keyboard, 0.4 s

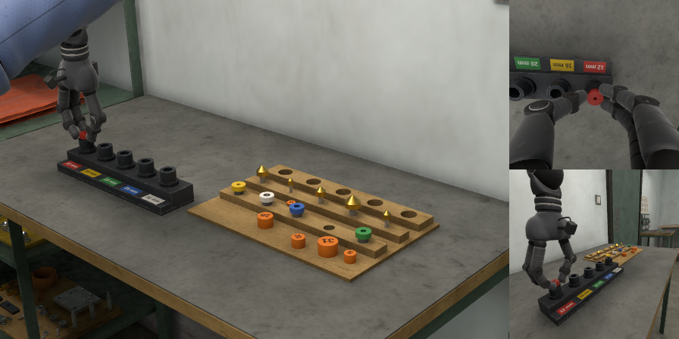R -413 660 1802, -2 100 8, -71 -7 70, 20, tips 0 -23 176, 15 18 177, -15 22 178. Camera 751, -2 39 92, 100 4 0

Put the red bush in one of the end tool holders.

> d3 r21 s2 z24 thumb 0 -11 1 index 0 13 1 middle 0 10 0
